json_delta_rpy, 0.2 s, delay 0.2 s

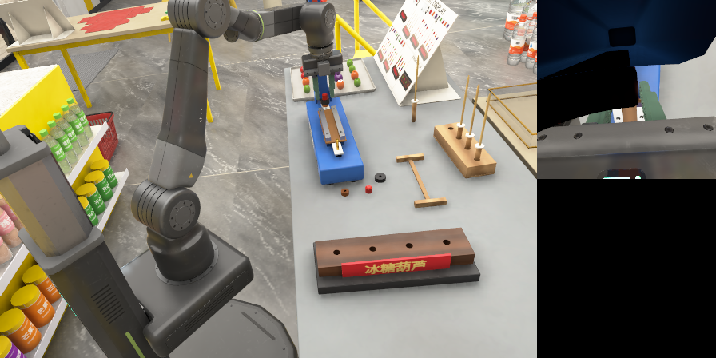R 647 3 110, 1 0 -100, 72 -69 0, 33. Base. Camera -206 -726 664, 50 63 -60, 70 -70 -15

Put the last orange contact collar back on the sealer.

{"arm": {"position": {"x": 0.0, "y": -0.4, "z": 13.7}}}
